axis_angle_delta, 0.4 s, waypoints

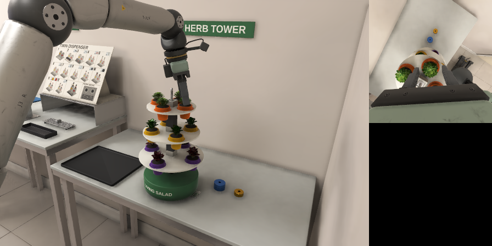R 636 -87 345, 12 -17 -98, -80 -60 0, 58. Base. Camera -58 -470 560, 82 45 -35, 49 -87 2

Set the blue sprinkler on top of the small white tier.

position: 1.0 -2.1 3.8
base: 0.0 0.0 0.0
